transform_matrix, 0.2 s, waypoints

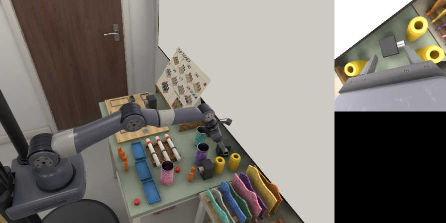R 850 -86 103, 48 -15 -87, -31 -95 0, 78. Base. Camera 258 -722 977, 31 70 -65, 93 -37 5
matrix: 0.824 -0.305 0.476 0.850 -0.267 -0.952 -0.149 -0.086 0.499 -0.004 -0.867 0.103; gripper: 0.078
base: 0.000 0.000 0.000

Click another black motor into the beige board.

matrix: 0.825 -0.305 0.476 0.851 -0.267 -0.952 -0.149 -0.084 0.499 -0.004 -0.867 0.079
